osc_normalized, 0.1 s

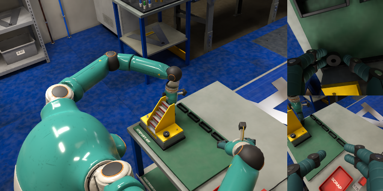R 470 -305 257, 49 59 -64, 77 -64 1, 34, tips 0 -26 145, 12 25 146, -12 26 146. L 514 140 33, -15 4 -99, -26 -96 0, 31, tips 0 24 145, 12 -23 146, -12 -23 147. Base. Camera -90 -722 1038, 37 67 -64, 84 -54 -8

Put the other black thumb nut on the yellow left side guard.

[0.000, 0.000, 0.000, 0.000, 0.000, 0.000, 0.46, 0.000, 0.000, 0.000, 0.000, 0.000, 0.000, 0.000, 0.000, 0.000, 0.000, 0.000, 0.000, 0.000, -0.005, -0.005, 0.51, 0.000, 0.000, 0.000, 0.000, 0.000, 0.000, 0.000, 0.000, 0.000, 0.000, 0.000, 0.000]
